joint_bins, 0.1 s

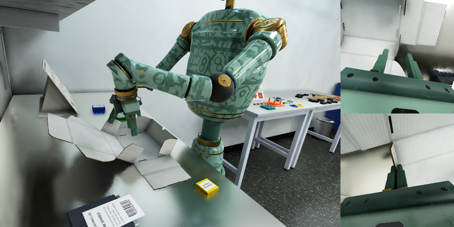R joints 27 24 -45 95 45 -78 62, 501 -126 990, 50 20 -84, -12 98 16, 2. L joints 53 13 -43 65 105 -137 80, 495 141 1065, -22 -11 -97, 8 99 -13, 41. Torso joints 529. Base. Camera 721 748 1353, -49 -81 -33, -87 49 10

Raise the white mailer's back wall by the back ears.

120 130 128 132 108 143 130 0 128 128 128 128 128 128 128 96 128 128 128 128
